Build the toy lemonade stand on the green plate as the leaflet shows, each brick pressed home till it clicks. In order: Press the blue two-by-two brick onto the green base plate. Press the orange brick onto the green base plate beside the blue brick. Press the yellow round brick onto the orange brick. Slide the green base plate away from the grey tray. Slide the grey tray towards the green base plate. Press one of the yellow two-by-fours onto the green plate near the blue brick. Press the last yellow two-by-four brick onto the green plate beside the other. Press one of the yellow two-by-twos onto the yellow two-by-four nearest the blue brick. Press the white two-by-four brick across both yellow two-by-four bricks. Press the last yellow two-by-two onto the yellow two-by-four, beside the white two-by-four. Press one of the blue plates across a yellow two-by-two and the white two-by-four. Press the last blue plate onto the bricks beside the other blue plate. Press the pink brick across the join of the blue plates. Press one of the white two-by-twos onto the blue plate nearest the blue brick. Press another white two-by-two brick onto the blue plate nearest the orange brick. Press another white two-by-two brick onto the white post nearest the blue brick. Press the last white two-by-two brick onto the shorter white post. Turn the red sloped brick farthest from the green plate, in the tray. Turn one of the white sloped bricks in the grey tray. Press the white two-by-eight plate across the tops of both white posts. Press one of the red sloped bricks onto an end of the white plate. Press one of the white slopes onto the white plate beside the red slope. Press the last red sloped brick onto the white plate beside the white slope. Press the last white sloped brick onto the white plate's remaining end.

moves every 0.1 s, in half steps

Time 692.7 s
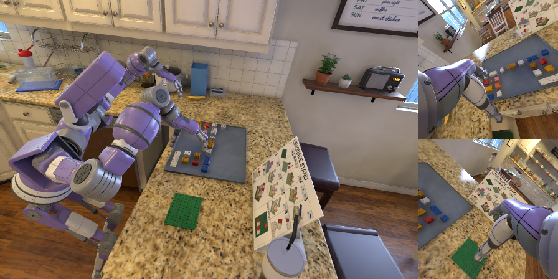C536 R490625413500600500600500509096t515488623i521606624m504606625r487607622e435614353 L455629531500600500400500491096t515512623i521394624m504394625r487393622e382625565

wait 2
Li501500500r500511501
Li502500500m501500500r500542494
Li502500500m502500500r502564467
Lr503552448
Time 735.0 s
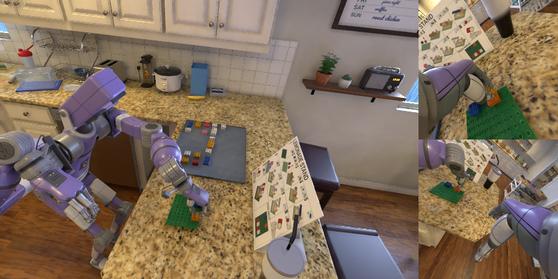C536 R417638350500600500596500472096t515488623i521606624m504606625r487607622e350643327 L503685381500600498401500514007t515464624i523442625m507442625r489457555e446646454

L501504501497500500500
L499506501
L497502503
L494500503
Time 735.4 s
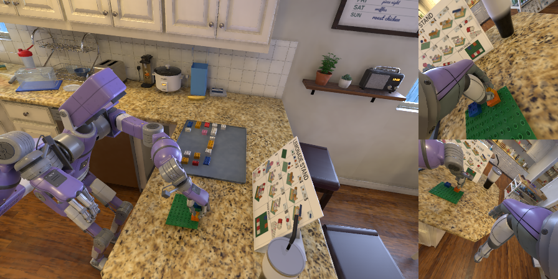C536 R417638350500600500596500472096t515488623i521606624m504606625r487607622e350643327 L503686382500600496401500514007t515464624i523442625m507442625r489457555e447647456

hold
L499500499
L499500496
L499500496
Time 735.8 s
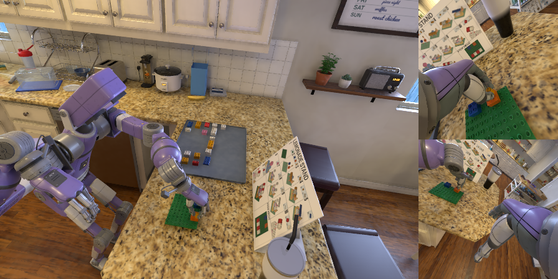C536 R417638350500600500596500472096t515488623i521606624m504606625r487607622e350643327 L503686381500600496401500514007t515464624i523442625m507442625r489457555e447647456

L501500496
hold
L503500500
hold
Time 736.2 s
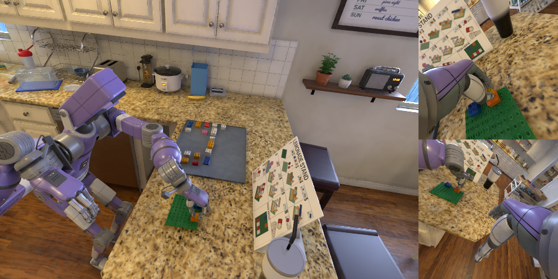C536 R417638350500600500596500472096t515488623i521606624m504606625r487607622e350643327 L503686381500600496401500514007t515464624i523442625m507442625r489457555e447647455

L503500503
L501500504
L499500504
hold
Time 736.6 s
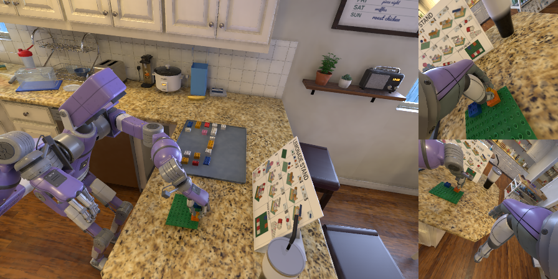C536 R417638350500600500596500472096t515488623i521606624m504606625r487607622e350643327 L503686382500600496401500514007t515464624i523442625m507442625r489457555e447647456

L497498500
L497498497
hold
L500500497
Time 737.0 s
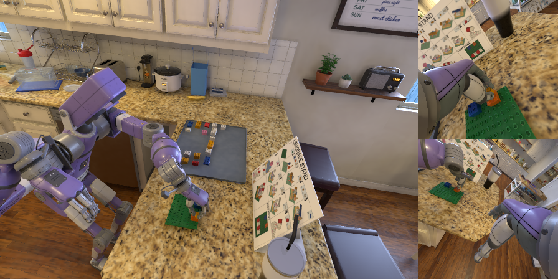C536 R417638350500600500596500472096t515488623i521606624m504606625r487607622e350643327 L503686381500600496401500514007t515464624i523442625m507442625r489457555e447647455

hold
hold
L500500500
L501504501
L501508501
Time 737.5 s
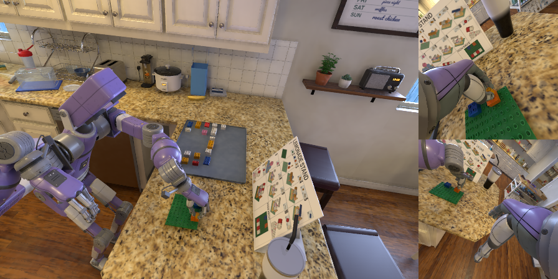C536 R417638350500600500596500472096t515488623i521606624m504606625r487607622e350643327 L503687381500600496401500514007t515464624i523442625m507442625r489457555e447647455

L500512500
L500510500
L500506500
hold
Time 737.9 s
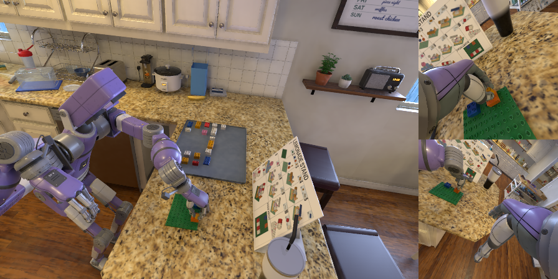C536 R417638350500600500596500472096t515488623i521606624m504606625r487607622e350643327 L503688381500600496401501514007t515464624i523442625m507442625r489457555e447648455

hold
L500508500
L500510500
L500512500
L500514500
